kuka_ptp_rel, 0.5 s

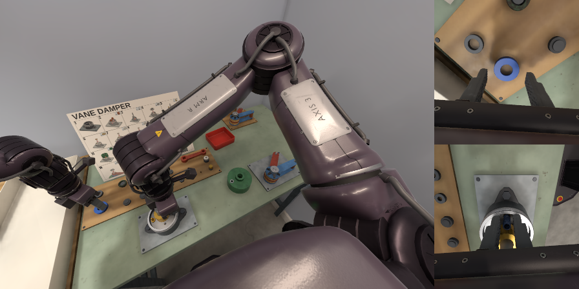R joints 116 7 -112 114 -63 17 101, 351 22 86, 0 0 -100, -100 -10 0, 19. L joints 112 46 -127 97 -67 13 -86, 503 272 44, 0 -1 -100, -70 -72 0, 57. Torso joints 727. Base. Camera 128 -33 571, 62 -30 -72, -44 -90 0

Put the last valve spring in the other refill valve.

R: PTP_REL {A1 3.70, A2 1.76, A3 4.08, A4 0.76, A5 -2.98, A6 4.97, A7 0.03}
L: PTP_REL {A1 0.03, A2 0.05, A3 0.01, A4 0.10, A5 -0.01, A6 -0.04, A7 0.04}
